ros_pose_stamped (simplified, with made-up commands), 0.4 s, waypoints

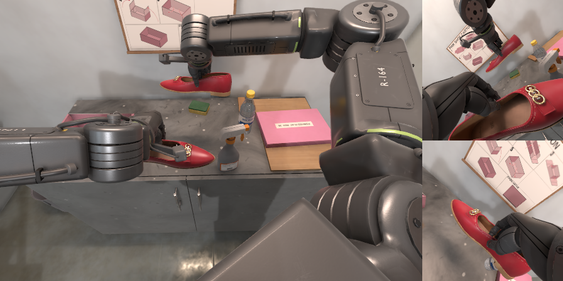R 571 -299 1122, 2 -1 -100, 85 -53 3, 0, tips 11 38 103, 18 50 104, 2 47 104, -8 36 47, -18 35 43. L 425 -111 1125, 23 -13 -96, -83 48 -27, 0, tips 12 -31 105, 20 -42 105, 5 -44 105, -9 -36 47, -18 -35 42. Base. Head -34 50. Camera 114 -48 1468, 53 -36 -77, -56 -83 0
right_pose: {position: {x: 0.5709, y: -0.2991, z: 1.1221}, orientation: {x: 0.875, y: 0.485, z: 0.008, w: 0.010}}
right_gripper: {position: 0.0000}
right_thumb: {thumb_x: 0.0113, thumb_y: 0.0377, thumb_z: 0.1028}
right_index: {index_x: 0.0178, index_y: 0.0498, index_z: 0.1040}
right_middle: {middle_x: 0.0020, middle_y: 0.0470, middle_z: 0.1041}
right_ring: {ring_x: -0.0082, ring_y: 0.0357, ring_z: 0.0474}
right_little: {little_x: -0.0184, little_y: 0.0354, little_z: 0.0429}
left_pose: {position: {x: 0.4252, y: -0.1111, z: 1.1252}, orientation: {x: -0.495, y: 0.859, z: -0.117, w: 0.069}}
left_gripper: {position: 0.0000}
left_thumb: {thumb_x: 0.0118, thumb_y: -0.0310, thumb_z: 0.1046}
left_index: {index_x: 0.0196, index_y: -0.0416, index_z: 0.1052}
left_middle: {middle_x: 0.0046, middle_y: -0.0441, middle_z: 0.1051}
left_ring: {ring_x: -0.0089, ring_y: -0.0360, ring_z: 0.0470}
left_little: {little_x: -0.0185, little_y: -0.0352, little_z: 0.0423}
base: {forward: 0.0000, left: 0.0000, turn_left: 0.000}
head: {pan: -0.591, tilt: 0.872}

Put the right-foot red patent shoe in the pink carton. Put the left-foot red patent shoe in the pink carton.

right_pose: {position: {x: 0.5751, y: -0.2949, z: 1.1213}, orientation: {x: 0.874, y: 0.485, z: 0.006, w: 0.011}}
right_thumb: {thumb_x: 0.0122, thumb_y: 0.0576, thumb_z: 0.0922}
right_index: {index_x: 0.0171, index_y: 0.0378, index_z: 0.0985}
right_middle: {middle_x: 0.0042, middle_y: 0.0361, middle_z: 0.0981}
right_ring: {ring_x: -0.0083, ring_y: 0.0340, ring_z: 0.0491}
right_little: {little_x: -0.0178, little_y: 0.0345, little_z: 0.0427}
left_pose: {position: {x: 0.4294, y: -0.1070, z: 1.1244}, orientation: {x: -0.497, y: 0.857, z: -0.117, w: 0.067}}
left_thumb: {thumb_x: 0.0170, thumb_y: -0.0621, thumb_z: 0.0879}
left_index: {index_x: 0.0152, index_y: -0.0259, index_z: 0.0968}
left_middle: {middle_x: 0.0043, middle_y: -0.0343, middle_z: 0.1001}
left_ring: {ring_x: -0.0091, ring_y: -0.0362, ring_z: 0.0469}
left_little: {little_x: -0.0179, little_y: -0.0343, little_z: 0.0430}
base: {forward: 0.0499, left: 0.0435, turn_left: -0.007}
